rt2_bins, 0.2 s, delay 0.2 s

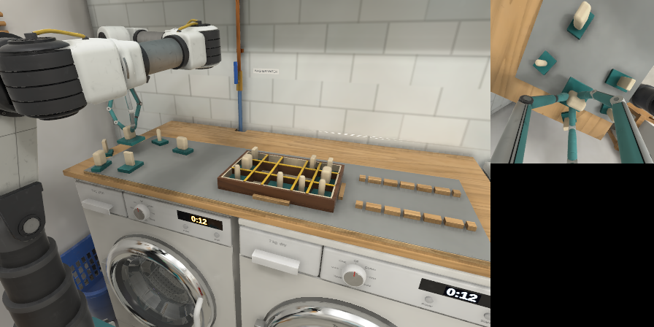R 480 92 105, 1 0 -100, -100 5 0, 21, tips 0 -14 199, 16 9 199, -16 9 199. Base. Camera -274 -678 427, 83 36 -43, 39 -92 -2

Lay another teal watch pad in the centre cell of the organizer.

0 127 86 131 128 129 130 245 128 128 128 128 128 128 128 128 128 128 128 128
